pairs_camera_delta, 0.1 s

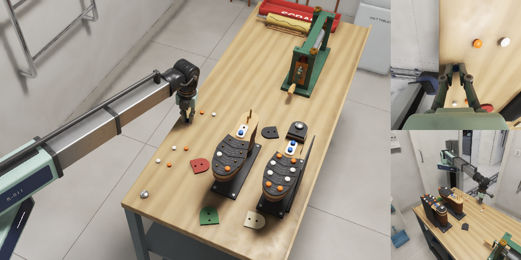R -28 -45 1624, 1 66 75, 96 19 -19, 14. Base. Camera 1210, -1 -66 -75

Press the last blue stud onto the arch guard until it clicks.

position x=+1 y=-2 z=-3 grip=-14 | base forward=+0 left=+0 turn_left=+0.0
